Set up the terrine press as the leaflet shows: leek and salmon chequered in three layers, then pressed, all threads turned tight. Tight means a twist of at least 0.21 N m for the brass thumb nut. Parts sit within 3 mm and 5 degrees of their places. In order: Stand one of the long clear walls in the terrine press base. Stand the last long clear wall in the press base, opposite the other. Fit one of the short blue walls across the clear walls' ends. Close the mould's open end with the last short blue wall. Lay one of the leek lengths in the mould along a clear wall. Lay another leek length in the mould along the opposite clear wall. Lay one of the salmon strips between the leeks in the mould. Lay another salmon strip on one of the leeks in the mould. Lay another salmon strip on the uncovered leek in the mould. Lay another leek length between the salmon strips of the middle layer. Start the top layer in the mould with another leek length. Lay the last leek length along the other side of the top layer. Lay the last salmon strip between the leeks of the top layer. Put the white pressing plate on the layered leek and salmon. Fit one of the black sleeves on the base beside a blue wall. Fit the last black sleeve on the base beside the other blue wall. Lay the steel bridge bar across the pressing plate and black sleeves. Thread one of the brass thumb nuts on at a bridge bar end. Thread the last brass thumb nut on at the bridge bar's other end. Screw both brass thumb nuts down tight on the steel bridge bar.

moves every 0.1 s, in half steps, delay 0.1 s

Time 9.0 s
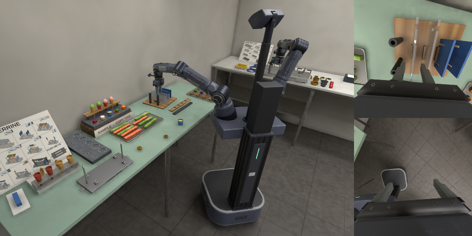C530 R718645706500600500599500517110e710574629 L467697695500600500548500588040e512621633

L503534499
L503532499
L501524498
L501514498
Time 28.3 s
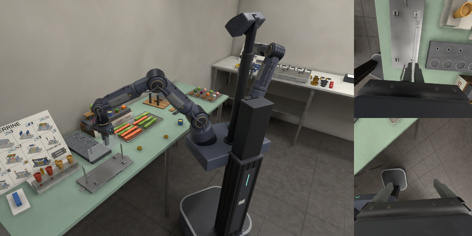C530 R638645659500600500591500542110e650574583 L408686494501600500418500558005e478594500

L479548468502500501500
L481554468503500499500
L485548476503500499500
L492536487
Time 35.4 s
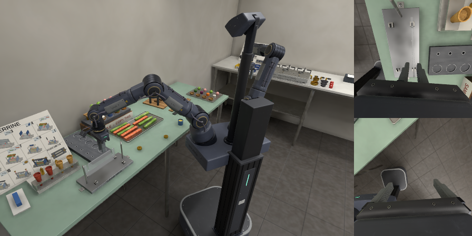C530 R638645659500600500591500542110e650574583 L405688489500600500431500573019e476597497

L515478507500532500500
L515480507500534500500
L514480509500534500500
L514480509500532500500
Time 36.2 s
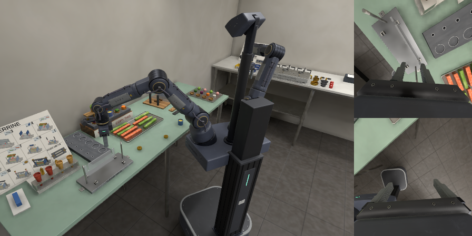C530 R638645659500600500591500542110e650574583 L410681492500600500470500596039e482591497

L504494501500504500500
hold
hold
hold
B502498496
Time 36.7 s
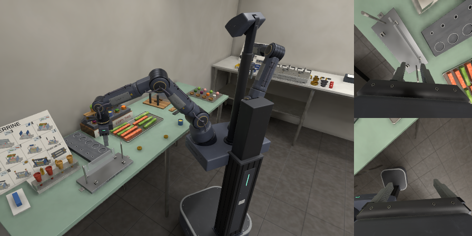C530 R638645659500600500591500542110e650574583 L410680493500600500472500596039e482591497

B507490485
B514479469
L506494506500502500500 B521469454
B526461442
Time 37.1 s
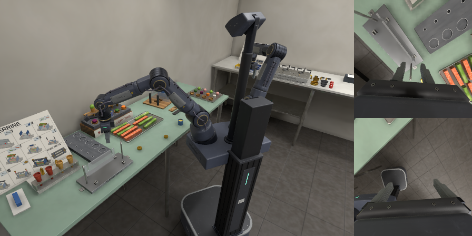C530 R650644661500600500593500535110e659574586 L412681510500600500479500598039e485591515

B528457436
B529455433
L501500498 B528457435
B526461440
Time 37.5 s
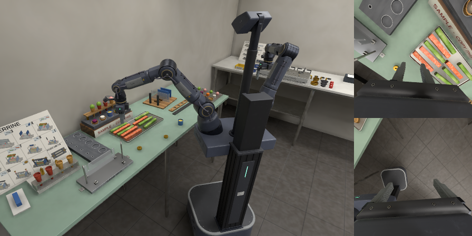C530 R688645666500600500599500517110e682574589 L425680563500600500499500600039e497591553

B521468452
B515478467
B508490484
B507497490
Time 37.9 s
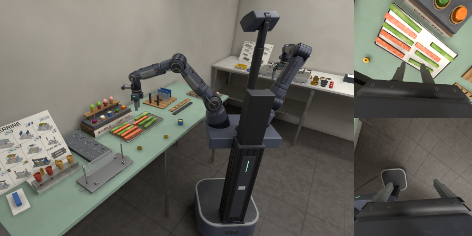C530 R713645664500600500600500504110e694574588 L439680597500600500512500599039e506591573

B515497481
B527493465
B539490452
B548488442
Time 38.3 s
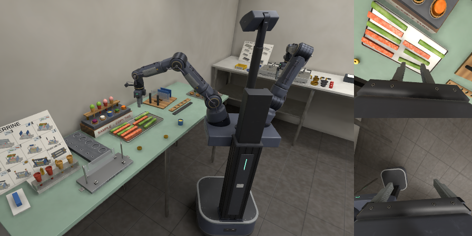C530 R721644664500600500600500496110e699574592 L443680618501600501519499598039e510591594

B552486434
B552486433
B549487438
B544489445
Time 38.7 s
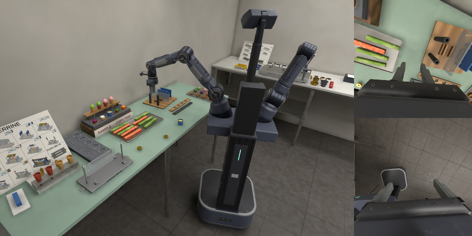C530 R746645664500600500597500477110e709574597 L464680674500600500538500592039e525591638

B533492457
B523494471
B509497488
hold
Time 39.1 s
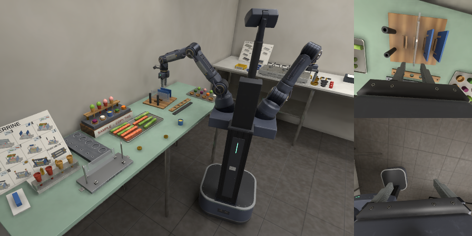C530 R760645662500600500594500466110e714574598 L480680703500600500548500588039e534591656

hold
hold
hold
hold
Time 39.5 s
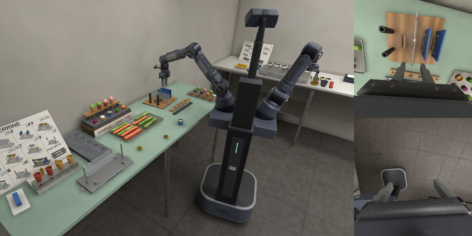C530 R759645661500600500594500466110e714574599 L480680703500600500549500587039e534591656

hold
hold
hold
R501500498
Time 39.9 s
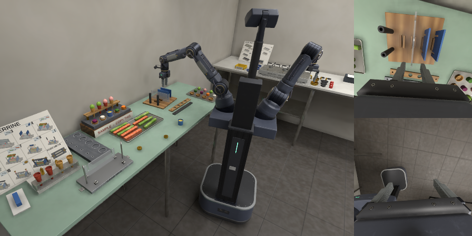C530 R759645661500600500594500466110e714574599 L480680703500600500548500587039e534591655

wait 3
L496510501
L488526504
L476548509
L469562511
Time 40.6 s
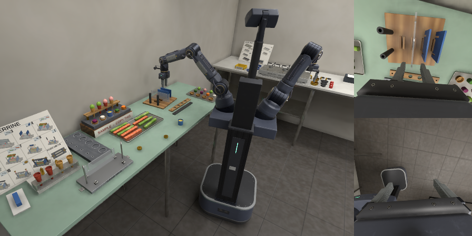C530 R759645661500600500594500466110e714574599 L478684704500600500549500587039e530595657

L474562508
L484550505
L492542504
L498538499
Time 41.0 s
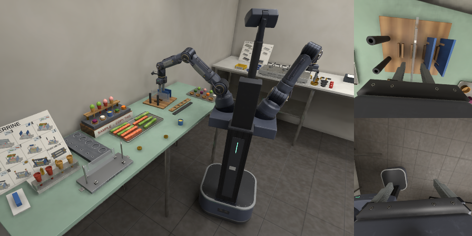C530 R759645661500600500594500466110e714574599 L473697706501600500549500587039e525603661

L501536498
L501536496
L501530498
L501518498
